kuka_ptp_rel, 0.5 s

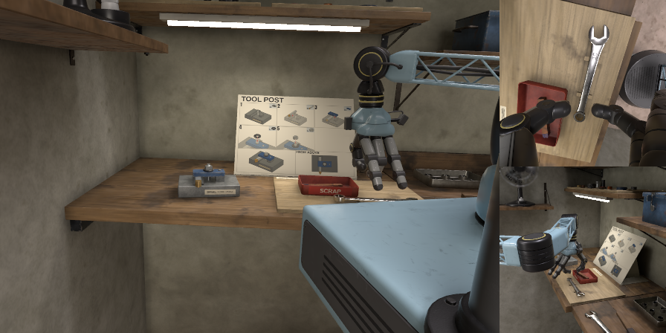R joints 66 86 96 116 92 -96 55, 638 -134 94, 3 -8 -100, -99 10 -4, 32, tips 0 -31 159, 30 122 159, 0 24 159, -30 124 157. Torso joints 537. Base. Camera -182 380 326, 94 -23 -24, -23 -97 4

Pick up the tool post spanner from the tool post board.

PTP_REL {A1 4.34, A2 3.43, A3 -1.31, A4 -2.05, A5 1.75, A6 0.47, A7 2.57}
GRIP(29.5)
SET_ring({ring_x 0.0, ring_y 0.8, ring_z 0.8})
SET_torso({t1 4.7})
